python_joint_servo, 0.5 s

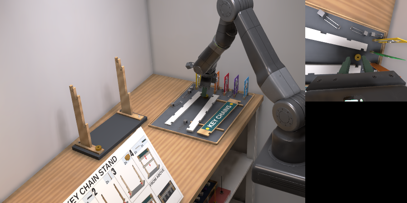R joints 23 50 90 -21 21 -23, 558 -314 58, 25 -25 -94, 27 -91 31, 36. Torso joints 489. Base. Camera -242 1352 1107, 47 -72 -51, -86 -51 -8
arm.servo_j([0.410, 0.878, 1.575, -0.367, 0.374, -0.400])
arm.gripper.move(0.036)
torso.move(0.489)
base.move(0.000, 0.000, 0.000)

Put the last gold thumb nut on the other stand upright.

arm.servo_j([0.530, 0.856, 1.541, 0.340, 0.304, -0.619])
